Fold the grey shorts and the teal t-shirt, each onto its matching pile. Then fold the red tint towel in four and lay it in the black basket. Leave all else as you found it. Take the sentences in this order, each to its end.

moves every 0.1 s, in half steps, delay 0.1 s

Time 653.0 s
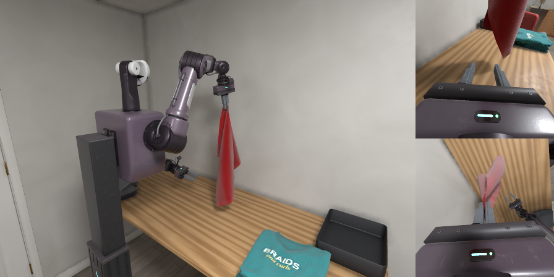C514 R525530552513598515414519454003e486479468 L479649581590531469467500405044e367569588

hold
hold
hold
hold
hold
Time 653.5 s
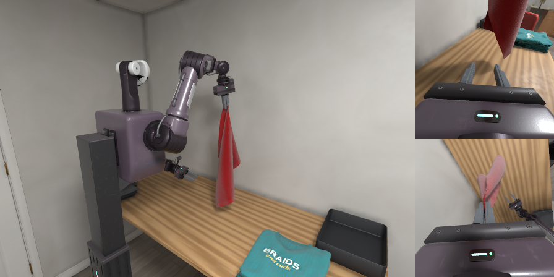C514 R525530552513598515413519454003e486479468 L479649581590531469467500405044e367569588

hold
hold
hold
hold
hold
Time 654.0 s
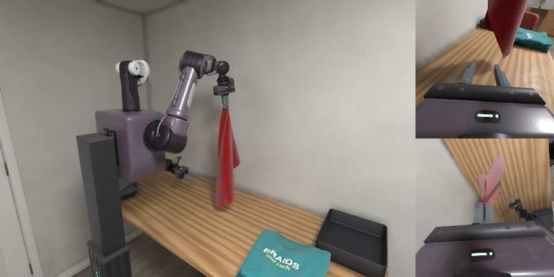C514 R525530552513598515413519454003e486479468 L479649581590531469467500405044e367569588

hold
hold
hold
hold
hold
hold
